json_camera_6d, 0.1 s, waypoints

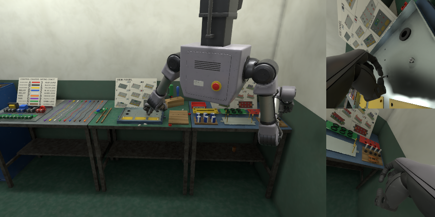R 764 48 1344, 1 92 40, 56 -34 76, 6, tips 15 32 108, 22 62 110, 5 43 75, -11 40 66, -27 37 60. L -146 54 1842, -45 86 25, 42 45 -78, 0, tips 16 -37 108, 22 -55 109, 5 -44 67, -12 -41 59, -27 -38 55. Base. Camera 1599, -1 -92 -40
{"right": {"position": [0.764, 0.048, 1.344], "rotation": [-0.828, -0.215, 0.517, 0.560, -0.341, 0.755], "gripper": 0.006, "thumb": [0.015, 0.032, 0.108], "index": [0.022, 0.062, 0.110], "middle": [0.005, 0.043, 0.075], "ring": [-0.011, 0.040, 0.066], "little": [-0.027, 0.037, 0.060]}, "left": {"position": [-0.146, 0.054, 1.842], "rotation": [0.787, 0.246, 0.566, 0.422, 0.455, -0.785], "gripper": 0.000, "thumb": [0.016, -0.037, 0.108], "index": [0.022, -0.055, 0.109], "middle": [0.005, -0.044, 0.067], "ring": [-0.012, -0.041, 0.059], "little": [-0.027, -0.038, 0.055]}, "base": [0.000, 0.000, 0.000]}

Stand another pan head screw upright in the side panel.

{"right": {"position": [0.764, 0.048, 1.344], "rotation": [-0.828, -0.215, 0.517, 0.560, -0.341, 0.755], "gripper": 0.006, "thumb": [0.016, 0.031, 0.108], "index": [0.023, 0.062, 0.110], "middle": [0.005, 0.043, 0.073], "ring": [-0.011, 0.040, 0.066], "little": [-0.027, 0.037, 0.060]}, "left": {"position": [-0.145, 0.054, 1.842], "rotation": [0.752, 0.302, 0.585, 0.415, 0.472, -0.778], "gripper": 0.000, "thumb": [0.016, -0.039, 0.107], "index": [0.022, -0.053, 0.108], "middle": [0.005, -0.044, 0.068], "ring": [-0.011, -0.041, 0.059], "little": [-0.027, -0.038, 0.055]}, "base": [0.000, 0.000, 0.000]}
